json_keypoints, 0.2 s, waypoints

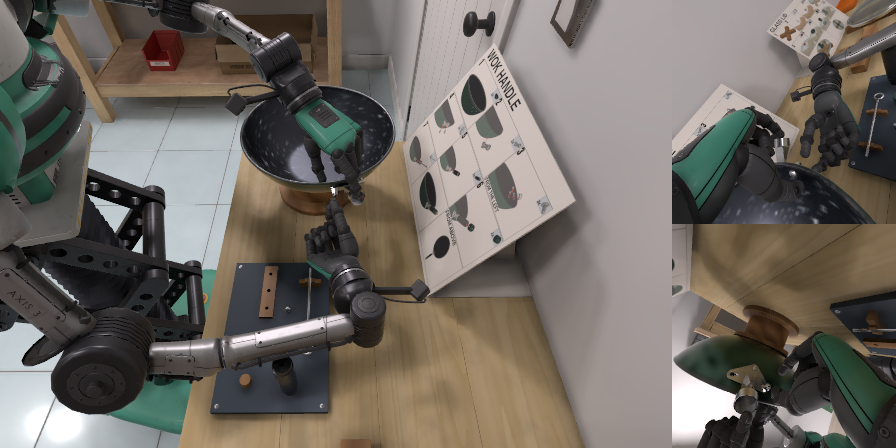R 463 -164 117, 8 90 43, -16 44 -89, 9, tips 14 30 124, 16 63 126, 6 44 75, -10 40 66, -21 39 59. L 478 -152 162, 12 -20 -97, -47 85 -23, 45, tips 15 -6 124, 15 -88 125, 6 -43 74, -10 -40 64, -22 -39 59. Base. Camera 341 -603 646, 17 60 -78, 96 -29 -1
{"right": {"points": [453.0, -272.4, 65.7, 465.2, -170.6, 129.7, 460.7, -158.2, 104.4], "thumb": [14.2, 29.9, 123.9], "index": [15.8, 63.1, 125.6], "middle": [6.4, 43.9, 74.5], "ring": [-9.8, 40.4, 66.2], "little": [-21.4, 38.7, 59.3]}, "left": {"points": [464.3, -127.7, 279.2, 463.0, -124.2, 155.0, 493.2, -179.4, 169.9], "thumb": [14.8, -5.8, 124.0], "index": [15.3, -87.7, 125.2], "middle": [6.3, -43.3, 73.7], "ring": [-10.1, -40.4, 63.7], "little": [-21.7, -39.2, 58.8]}, "base": [0.0, 0.0, 0.000]}

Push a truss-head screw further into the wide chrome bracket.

{"right": {"points": [452.9, -272.3, 65.7, 465.2, -170.4, 129.4, 460.7, -158.2, 104.6], "thumb": [14.8, 30.5, 123.8], "index": [15.3, 62.9, 125.2], "middle": [6.4, 43.9, 74.6], "ring": [-9.9, 40.4, 66.4], "little": [-21.2, 38.7, 59.3]}, "left": {"points": [464.4, -127.8, 288.3, 463.2, -124.4, 164.1, 493.4, -179.4, 179.1], "thumb": [14.5, -5.8, 124.1], "index": [15.3, -88.2, 125.3], "middle": [6.3, -43.4, 74.1], "ring": [-10.1, -40.4, 65.7], "little": [-21.4, -39.1, 58.6]}, "base": [0.0, 0.2, 0.000]}
